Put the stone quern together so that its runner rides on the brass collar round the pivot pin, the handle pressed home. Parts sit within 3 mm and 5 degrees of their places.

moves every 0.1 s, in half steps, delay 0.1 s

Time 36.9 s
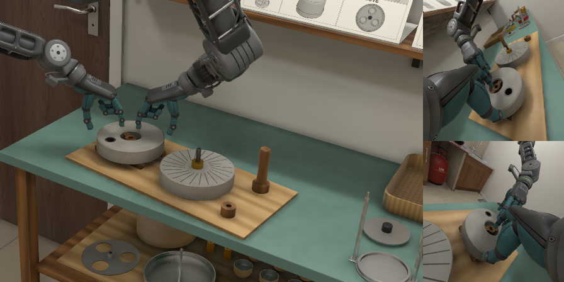C527 R480705669483598499402482495046t515505624i515588625m506544574r490540566e523620598 L449703670517598501402517495045t515495625i515412626m506456574r490460566e343618641

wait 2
R504516501 L500516500
R506530502 L500530500
R503534503500502500500 L500536500
R501530503 L501532503
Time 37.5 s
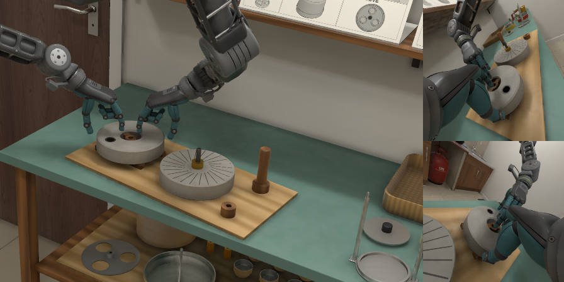C527 R481709670482598499402482495046t515505624i515588625m506544574r490540566e521620600 L449707670517598500402517495045t515495625i515412626m506456574r490460566e344619642

R501528503 L500530500
R502526501 L500526500
R500516500
L500506500
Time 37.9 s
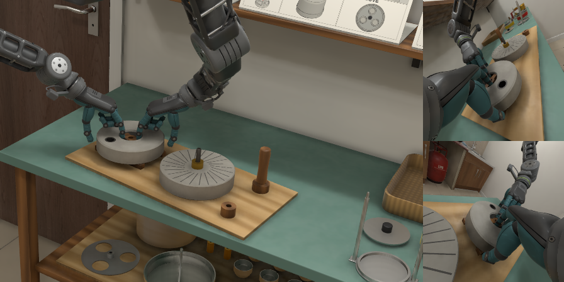C527 R481714670482598499402482496047t515505624i515590625m506544574r490540566e516619604 L449713670517598500402517495047t515495625i515410625m506456574r490460566e346620645

Li500503500
Rt500506500i500499500 Lt500496500i499500500
Li500499500
Rt500505500 Lt500496500
Rt500505500i500499500 Lt500496500
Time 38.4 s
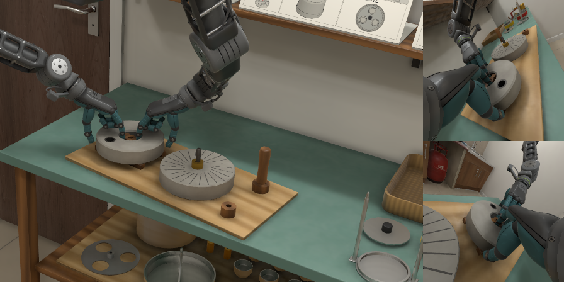C527 R481715670482598499402482496041t515510624i515590625m506544574r490540566e516619604 L449713670517598500402517495043t515491625i515409625m506456574r490460566e347621645

hold
Rt500503500 Lt500497500
Rt500503500 Lt500497500
hold
Rt500502500 Lt500498500
Rt500502500 Lt500498500
Li500504501
Rt500505500i500491501 Lt501487498i501517500m500500498r500500498
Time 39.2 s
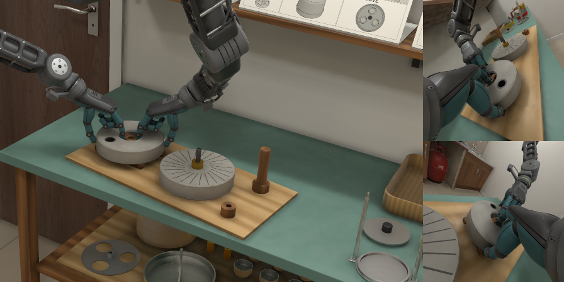C527 R481715670482598499402482496036t515516624i515590625m506544574r490540566e516619604 L449713670517598500402517495036t515485624i515411626m506456574r490460566e347621645

Rt502519497i502476499m500500497r500500498 Lt500498500i500499500m500501500r500500499
Rt503532491i504462494r500500497 Lt500494499i500506500
Rt503536489i504460492m500500497r500500497 Lt501480496i501521499m500500498r500500498
R503502499t503537488i503460491m500500497r500500497 Lt503467491i503537495m500500497r500500497
Rm500500497r500500497 Lt503465489i503539493m500500497
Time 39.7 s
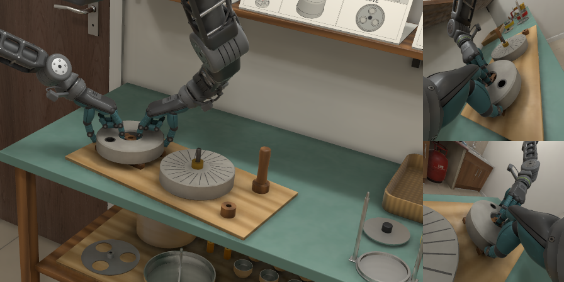C527 R481715670483598499402483496033t515518624i516587626m506544571r490540563e516619604 L449713670517598500402517495033t515482624i515412626m506457573r490460564e347621645

Rm500500497r500500497 Lt503464489i503540492m500500497r500500497
Rm500500497r500501497 L498500499m500500497r500500497
R500500500500500500500 Lm500500497
Rm500500497r500501498 Lt504464488m500500497r500499497
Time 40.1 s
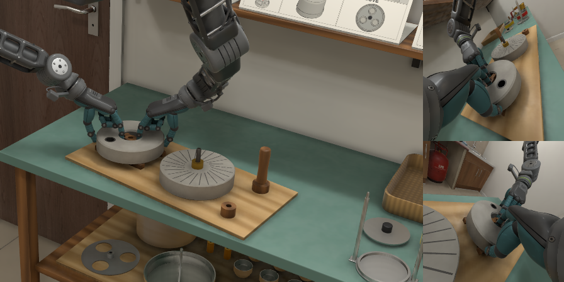C527 R481715670483599499402483496032t515518624i514587625m506544567r490541559e516619604 L449713670517599500402517495032t515482624i515412626m506457569r490460560e347621645

hold
R502498501m500500497r500501498 L500496500m500500497r500499498
R501480496500506500500 L499478502501506498500
R503460492500512500500e549506452 L502458505501512498500m500499498r500499498
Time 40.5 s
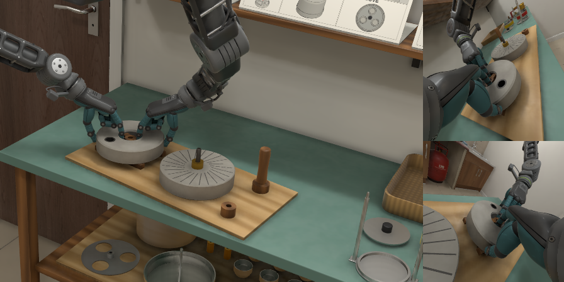C527 R481714670483599499402483496032t515518624i514587625m506544564r490542557e516619604 L449713670517599500402517496032t515481624i515412626m506457565r490459557e347621645

R510438489501518503500m500501499r500501499 L507436509501518498500
R519426488501522503500 L517426511501520498500
R526432475501528503500 L527432508501526498500m500499499r500499500
R532444465501532503500 L536444500499532497500e512496545
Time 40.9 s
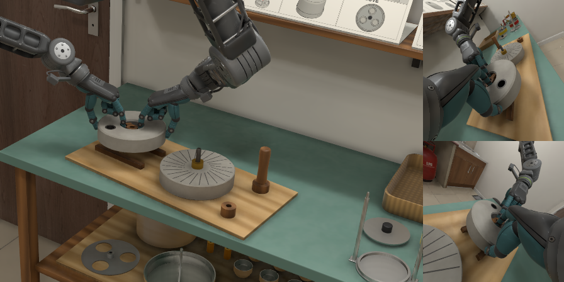C527 R482704666484599501402484508033t515518624i514587625m506545562r490543555e527621592 L451703671516599499402516509032t515481624i515412626m506456564r490458556e344618650

R541452455501536503500 L548452496499536496500e528504546
R549454452501538503500 L558456493499536496500
R552458449501540503500 L563450491501536498500
R550462448501538503500 L565454489499538497500
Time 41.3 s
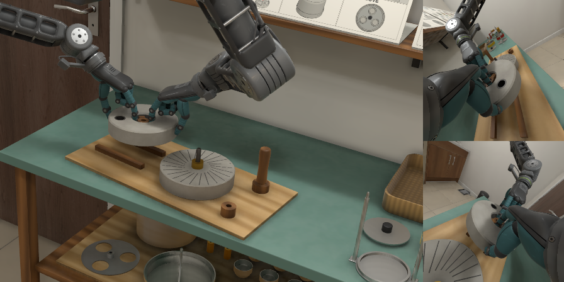C527 R490697656484599505407483532033t515518624i514587625m506545562r490543555e537619572 L460695669516599494407517532033t515481624i515412626m506455563r490457556e349619659

R550464448502538501500 L567460490499538497500
R550470448502540501500 L570466489499538496500
R549476447502540501500 L571472487499538496500
R548482449502538501500 L571478485499538497500
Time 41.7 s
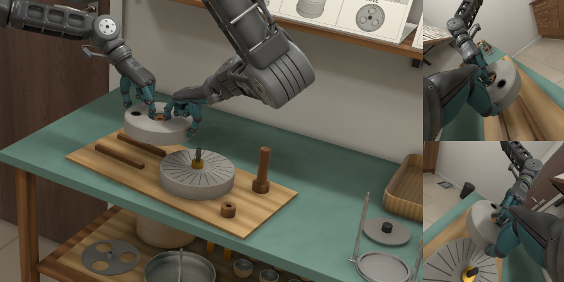C527 R499692645486599509419483556033t515518624i514587625m506545562r490543555e543614552 L473690665513599491419516556033t515481624i515412626m506455563r490457556e362622667

R548488449502538501500e520454426 L573484486499538497500
R548492449502540501500 L576486485499538497500
R548494449502540501500 L578490483499538497500
R545494450502538501500t502536488i505459491 L577490481499538497500
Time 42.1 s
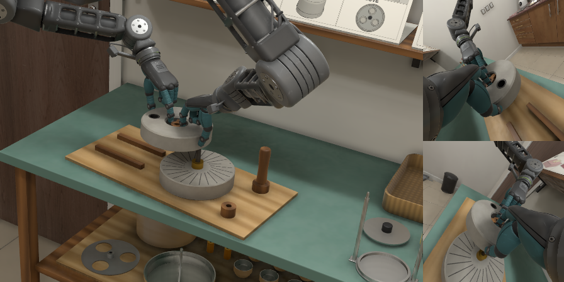C527 R507691634489599513436483575033t515518624i514587625m506545562r490543555e546606537 L487689661510599487436516575033t515481624i514412626m506455563r490457556e381625671

R541494455502536501500 L574490482497536497500
R538494460502534501500 L569490484497532497500
R529494468502528501500 L557488489499526496500
R521492478502520501500 L543488494499518496500
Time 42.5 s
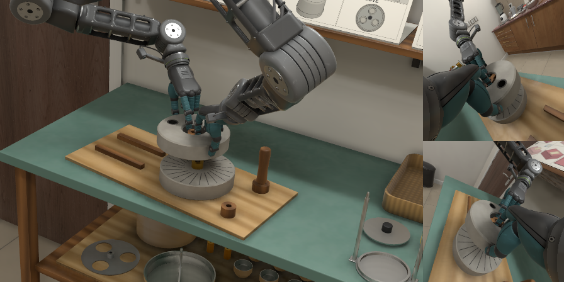C527 R515692625493599515456483588033t514518624i516587626m506545562r490543555e547599527 L501690656506599485456516588033t516481624i514412626m506455563r490457556e403624672

R510492489 L523486500499510497500
hold
hold
hold
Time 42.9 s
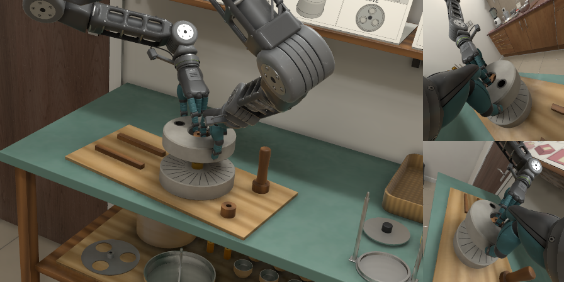C527 R516692623493599516462483591033t514518624i516587626m506545562r490543555e545597523 L504690654506599485462516591033t516481624i514412626m506455563r490457556e411622672

hold
Rt504536488 L506486506
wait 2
R504506499501504498500 L508502507498504495500
R504518501501506496500 L509516510498506493500
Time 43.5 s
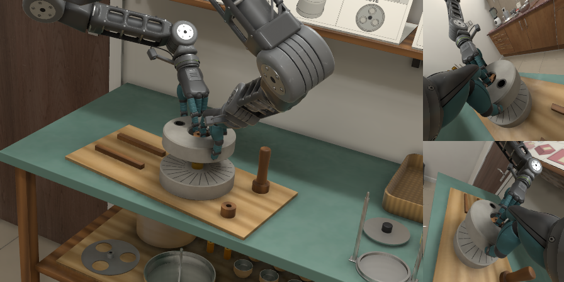C527 R516692623493599516462483591033t515518624i516587626m506545562r490543555e545597523 L504690654506599485462516591033t516481624i514412626m506455563r490457556e411622672

R502522501 L509518510
R504516501 L507510509
R506512502 L507508509
R504512499 L506506506t501464488
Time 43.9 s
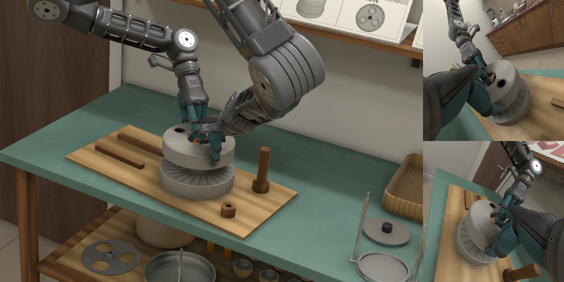C527 R516697623495599516464484592033t515518624i516587626m506545562r490543555e542601524 L505696655507599485465517592033t516481624i514412626m506455563r490457556e414622670

R503506499 L504500506
hold
hold
hold
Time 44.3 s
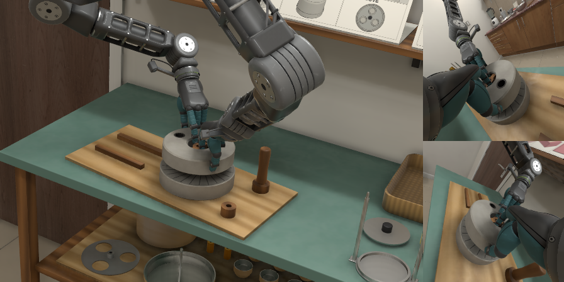C527 R516700623495599516464484592033t515518624i516587626m506545562r490543555e542602525 L505699655507599485464517592033t516481624i514412626m506455563r490457556e415622669

hold
R506504502501500498500t504536488 L506500508
R506518502 L507514509
R506524502503500499500 L506520508498500495500
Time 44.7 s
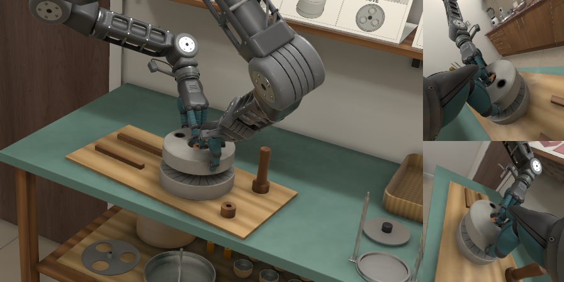C527 R516701623496599516464484592033t515518624i516587626m506545562r490543555e542603525 L505699655507599485464517592033t516481624i514412626m506455563r490457556e416622669

R506520500 L506514506
R504512499 L502506505
R503506499 L501500503
L501494504
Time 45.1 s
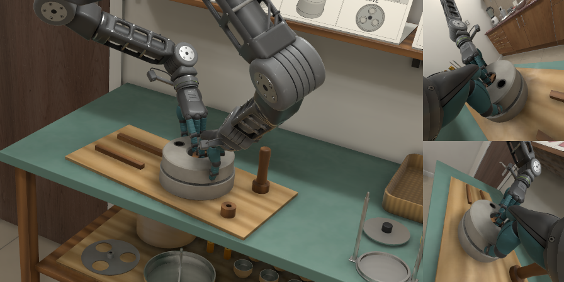C527 R517707623496599516463484592033t516518624i517587626m506545562r490543555e543604529 L505705655508599485464517592033t515481624i514412626m506455563r490457556e419622667

R502498501t503528493i501469495 L501502504t501472492i504531496
Rt501510499i500489500 L503500503498500499500t500490498i501511500
Rt500499500i500501500 L501498503t500501500i500499500
Rt499497500i500503500 Lt500503500i499497500
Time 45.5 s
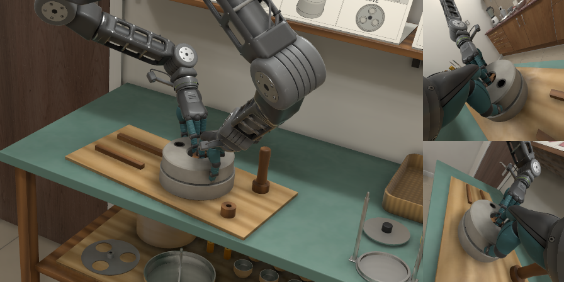C527 R517707623496599516463484592034t516518624i516588626m506545562r490543555e543604529 L505706655509598485464517592033t516481624i515411626m506455563r490457556e419622667

Rt500497500i500503500 Lt500503500
hold
Lt499500500i501500500m500502511r500503510
R500496500i500502500 Lt500494500i501505501m500502510r500503509
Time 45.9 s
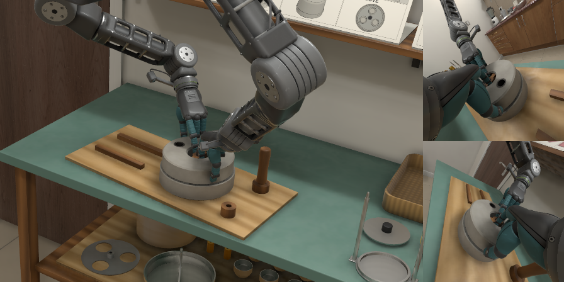C527 R517707623496599516464483592038t516514625i517591626m506545562r490543555e544604529 L505705655509598484464518592038t516485624i514408626m506455563r490457556e419622667

Lt500487499i501512501m500500505r500501504
L500498500t501482497i501519500m500500497r500500497
R499496502 Lt501484497i501517500r500500497
L500498500t501486497i501514500m500500497r500500497
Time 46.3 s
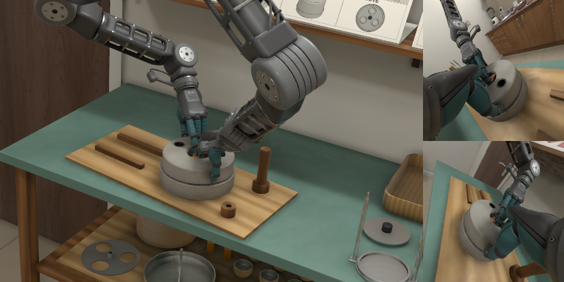C527 R517707623496599517464483592039t516514625i517592626m506545562r490543555e544604529 L505705655509598484464518592033t515482624i515410626m506456570r490459562e419622667

Lt501489498i501511500m500500497r500499497
Ri499502500 Lt501492499i501508500m500500497
Lt500494499i500506500m500500497r500499497
Lt500496499i500503500m500499498r500499498
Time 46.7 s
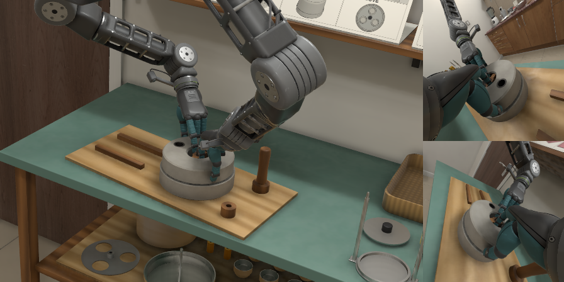C527 R517706623496599517464483592039t516514625i517591626m506545562r490543555e543604529 L505705655509598485464518592033t515482624i515410626m506457566r490459559e419622667

Lt500497500i500502501r500499500
L499496502t500498500i500501500m500499502r500500502
Ri500502499 Lt500499500i500501500m500500503r500501503
Lt500495499i500505500m500500503
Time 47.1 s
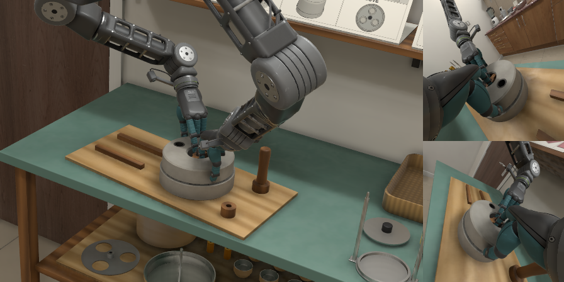C527 R517706623496599517464483592039t516514625i516591626m506545562r490543555e544604529 L505705655509598484464518592036t515483624i515409626m506456566r490458558e419622667

Lt501492499i501508501m501500500r500499500
R499500502 Lt501493499i501507500m500500498r500499498
Ri500502500 Lt500495499i500506500
R499490502 L499486502i500504500
R499472502i500503500 L500468500t500497500i500503501
R506454502 L491450507t500498500i500501500m500500502r500501502
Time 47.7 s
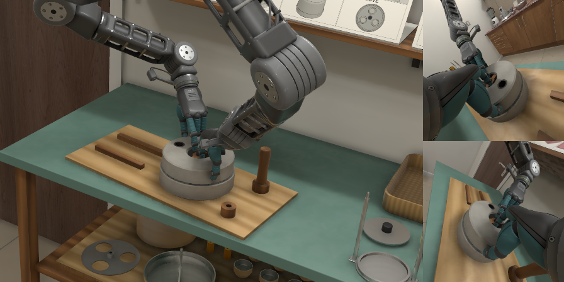C527 R517705624496599517464483592040t516514625i516592626m506545562r490543555e543604528 L505703655509598484464518592035t515482624i515410625m506456565r490458558e418622667

R520444505t500493500i500498500m500499504r500499503 L475442517t500499500m500500503r500501503
R539440510498498499500t499494500i499494500m500499506r500499505 L457448525496496499500t500511500i500503499m500500506r500501506
R556440516498496499500i499491500m500500506r500499505 L449464531493486495500m500500506r500501506
R562452518496488499500t499499500i499494500m500500506r500499505 L445480529491476495500t500508500i500503500m500500505r500501505
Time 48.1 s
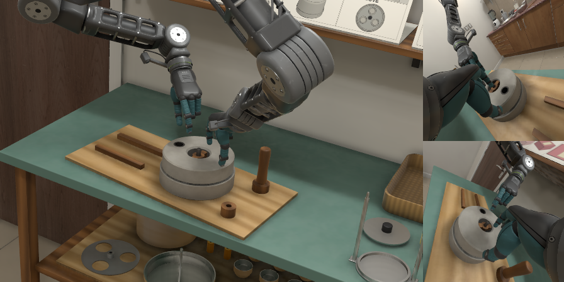C527 R522693625496599516463484591043t516508625i516589626m506544567r490542559e545599525 L499693659510598484463519591037t515486624i515413625m506456570r490459563e408623672

R558472516493478495500m500500505r500499505 L444492525489470494500m500500503
R555488518491470495500t500501500m500500504r500499504 L445498523487468493500
R555496520491468497500r500499503 L445502523486466493500
R556500520491468497500m500500502 L445500523486466491500
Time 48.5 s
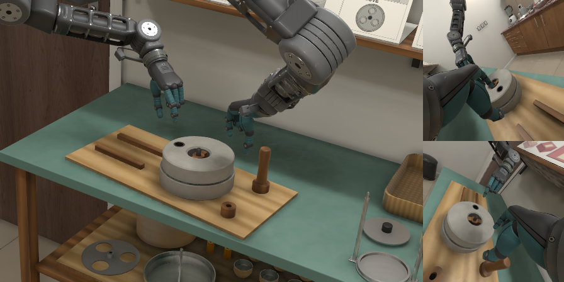C527 R534688628497599511448489585041t515508625i515585626m506544573r490541565e554592530 L488691664518596479446528579041t515491624i515415625m506456574r490460566e389626671

R557500518489468494500 L445500523488466492500e418498481
R553500517489468494500 L447500524490468492500
R551498518491472495500 L451500523490470492500
R541500515493476495500 L458500517489474494500
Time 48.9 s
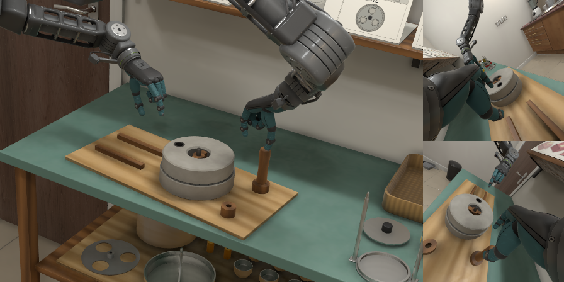C527 R545688632498600503430496571041t515509625i515585626m506544574r490540566e556595538 L478691669529593477431537562041t515491624i515415625m506456574r490460566e373626667

R531500509495482496500 L468502512491480495500
R520500505496488499500 L480502508497488497500
hold
hold
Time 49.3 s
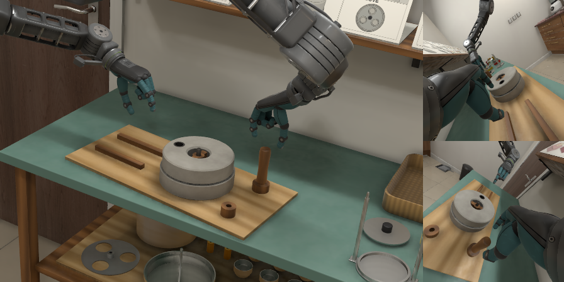C527 R551688633500600500422500563041t515509625i515585626m506544575r490540566e556597544 L472691671535591477425542551041t515491624i515415625m506456574r490460566e364625663

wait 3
L501500498498500499500
R501502498 L501502498
hold
hold
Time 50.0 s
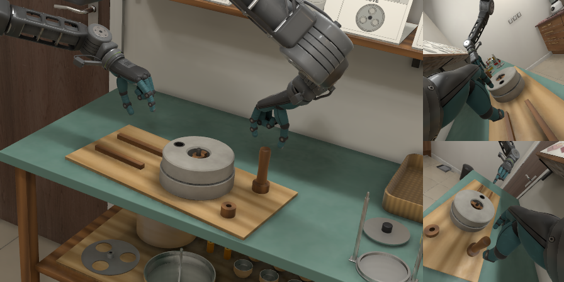C527 R551688633500600500422500563041t515509625i515585626m506544575r490540566e556598545 L472691671535591476425543551041t515491624i515415625m506456574r490460566e364625662

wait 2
Rt500498500i501503500m500500504
Rt500491501i503510501m499505523
Rt500484500i505515500m498528543
Rt500483498i506513499m498551542
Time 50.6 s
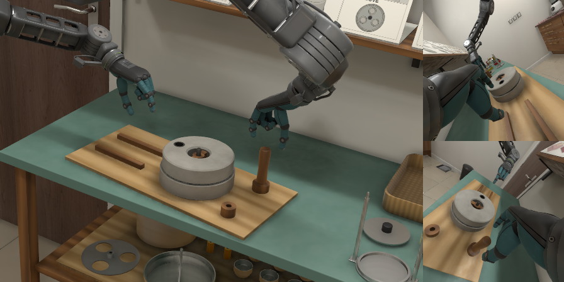C527 R551688633500600500422500563051t515503625i517593626m506545591r490540566e556598544 L472691671535590476425543551041t515491624i515415625m506456574r490460566e364625662

Rt500488498i506510498m499548525
Rm503535506
Rm502517500
hold
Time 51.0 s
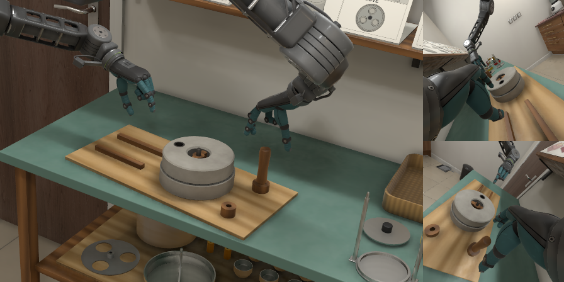C527 R551688633500600500422500563096t515488623i524605624m505601625r490540566e556598544 L472691671535590476425543551041t515491624i515415625m506456574r490460566e364625662

hold
hold
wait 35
R500520500t500517501i500485501m500487500
R499540502
